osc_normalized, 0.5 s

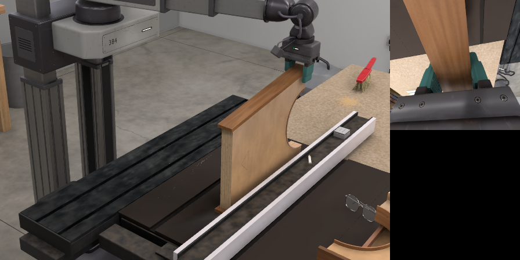R 693 151 296, 1 2 -100, -100 2 -1, 44. Camera 1443 -1337 955, -53 71 -46, 79 61 2

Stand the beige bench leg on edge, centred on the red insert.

[0.002, 0.060, -0.011, -0.014, 0.014, -0.007, 0.27]
